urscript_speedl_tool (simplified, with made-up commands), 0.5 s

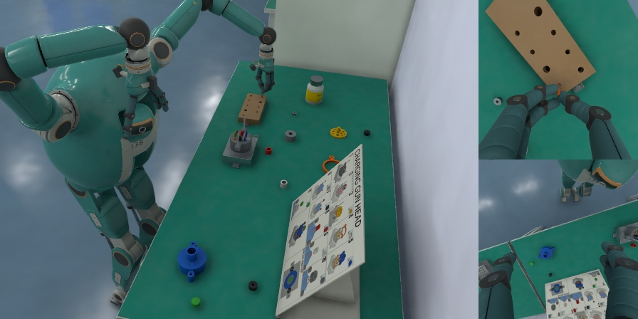R -226 672 962, 0 100 0, 46 0 89, 126, tips 0 -75 146, 12 74 147, -12 74 147. L 137 1001 1681, -1 99 -10, -59 8 81, 0, tips 0 7 145, 12 -8 146, -12 -5 145. Base. Camera 1067, 2 64 77, 100 -3 0

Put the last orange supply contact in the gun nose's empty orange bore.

right: speedl(in_tool([0.000, 0.000, 0.000, 0.00, 0.00, 0.00]), a=5)
right: rq_move(0)
right: set_thumb([0.000, 0.000, 0.000])
right: set_index([0.000, 0.000, 0.000])
right: set_middle([0.000, 0.000, 0.000])
left: speedl(in_tool([0.002, -0.002, -0.032, 0.00, 0.00, 0.00]), a=5)
left: rq_move(255)
left: set_thumb([0.000, 0.000, 0.000])
left: set_index([0.000, 0.000, 0.000])
left: set_middle([0.000, 0.000, 0.000])
set_base([0.000, 0.000, 0.000])
